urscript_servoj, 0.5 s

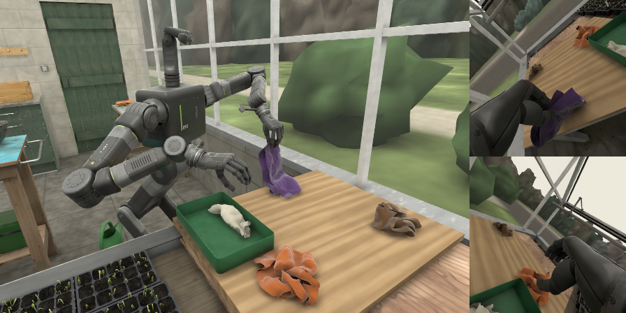R joints -4 61 5 137 -155 50 -137, 450 -299 994, 57 8 -82, 82 9 57, 50, tips 15 14 124, 21 79 125, 4 79 126, -12 80 122, -27 81 109. L joints 118 55 -119 133 57 -49 63, 412 134 973, 7 -4 -100, -87 48 -8, 0, tips 15 -38 125, 22 -52 126, 3 -50 126, -13 -47 122, -28 -49 110. Torso joints 281. Base. Camera 779 -998 1379, -41 84 -36, 90 43 -4
servoj([-0.0624, 1.0653, 0.0928, 2.3993, -2.7053, 0.8759, -2.3824]) # right
rq_move(122) # right
set_thumb([0.015, 0.014, 0.124]) # right
set_index([0.021, 0.079, 0.125]) # right
set_middle([0.004, 0.079, 0.126]) # right
set_ring([-0.012, 0.080, 0.122]) # right
set_little([-0.027, 0.081, 0.109]) # right
servoj([2.0524, 0.9606, -2.0693, 2.3160, 0.9978, -0.8552, 1.1050]) # left
rq_move(255) # left
set_thumb([0.015, -0.038, 0.125]) # left
set_index([0.022, -0.052, 0.126]) # left
set_middle([0.003, -0.050, 0.126]) # left
set_ring([-0.013, -0.047, 0.122]) # left
set_little([-0.028, -0.049, 0.110]) # left
set_torso([0.281])
set_base([0.000, 0.000, 0.0000])

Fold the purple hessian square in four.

servoj([-0.0647, 1.0630, 0.0909, 2.3972, -2.7080, 0.8730, -2.3837]) # right
servoj([2.1035, 0.8108, -1.9890, 2.1214, 1.2211, -0.8569, 0.9931]) # left
set_thumb([0.016, -0.054, 0.120]) # left
set_index([0.021, -0.042, 0.122]) # left
set_middle([0.004, -0.044, 0.123]) # left
set_ring([-0.013, -0.048, 0.122]) # left
set_torso([0.282])
set_base([0.000, 0.000, -0.0004])
